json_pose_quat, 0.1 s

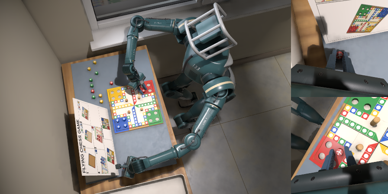R 411 -19 38, -30 38 -88, 79 61 0, 30. L 663 411 30, 37 -22 -90, -50 -87 0, 18. Base. Camera 589 673 1576, -11 -38 -92, -95 31 -2
{"right": {"position": [0.411, -0.019, 0.038], "rotation": [0.225, -0.428, -0.868, -0.108], "gripper": 0.030}, "left": {"position": [0.663, 0.411, 0.030], "rotation": [0.059, 0.942, -0.252, 0.214], "gripper": 0.018}, "base": [0.000, 0.000, 0.000]}

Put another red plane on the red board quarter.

{"right": {"position": [0.411, -0.019, 0.053], "rotation": [0.225, -0.428, -0.869, -0.108]}, "left": {"position": [0.663, 0.410, 0.044], "gripper": 0.000}}
